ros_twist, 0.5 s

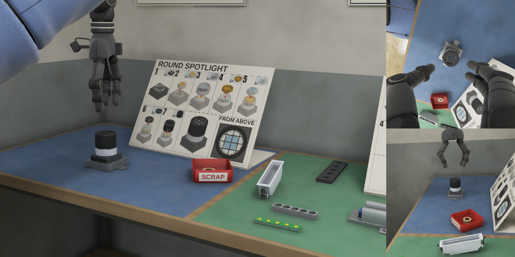R 706 -130 183, 0 0 -100, 97 26 0, 71, tips 0 -48 176, 15 46 178, -15 46 178. Base. Camera -357 -812 402, 90 36 -23, 38 -93 1

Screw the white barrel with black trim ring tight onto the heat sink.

finished: true
